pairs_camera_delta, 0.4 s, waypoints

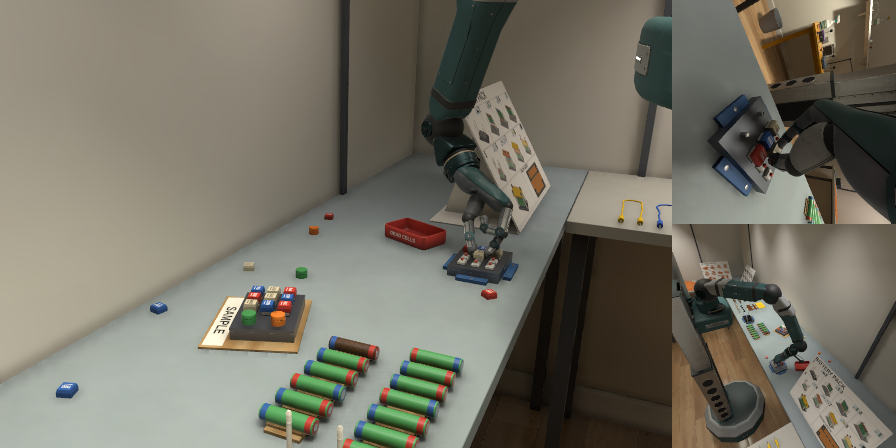R 251 40 1105, -25 95 -17, 88 15 -45, 4, tips 16 33 124, 16 60 125, 7 44 70. Base. Camera 426, 1 -95 -31

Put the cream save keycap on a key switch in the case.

position x=+0 y=+0 z=+0 rotation rx=+0.1 ry=+0.1 rz=-0.1 grip=+6 thumb thumb_x=+0 thumb_y=-4 thumb_z=+0 index index_x=+0 index_y=+4 index_z=+0 middle middle_x=+0 middle_y=+0 middle_z=+1 | base forward=+0 left=+0 turn_left=+0.0
